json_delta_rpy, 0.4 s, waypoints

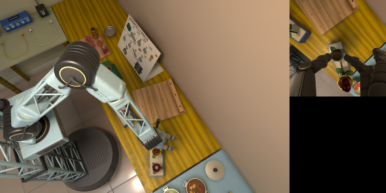R 594 -306 236, 18 13 -97, 66 -75 2, 37, tips 0 -31 175, 30 109 168, 0 30 177, -30 109 168. Base. Camera 468 -498 1401, 16 36 -92, 87 -49 -4

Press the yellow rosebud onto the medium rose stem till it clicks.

{"arm": {"position": {"x": -0.1, "y": -0.2, "z": 20.1}, "grip": 0.26, "thumb": {"thumb_x": 0.0, "thumb_y": -0.9, "thumb_z": 0.4}, "index": {"index_x": 0.0, "index_y": 13.9, "index_z": -10.4}, "middle": {"middle_x": 0.0, "middle_y": 0.7, "middle_z": 0.9}, "ring": {"ring_x": 0.0, "ring_y": 14.9, "ring_z": -10.4}}, "base": {"forward": -0.1, "left": 0.0, "turn_left": 0.0}}
